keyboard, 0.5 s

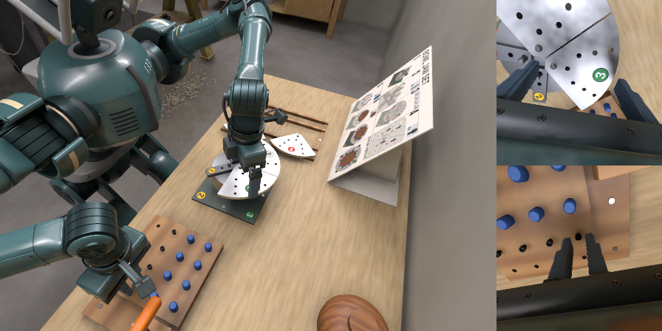R -199 561 188, -1 100 0, -41 0 -91, 19. L 14 493 414, 0 100 0, 35 0 -94, 106. Base. Camera 617, 4 75 67, 100 -5 0

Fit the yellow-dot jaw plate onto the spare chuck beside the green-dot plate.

L> d2 r21 w85 e15
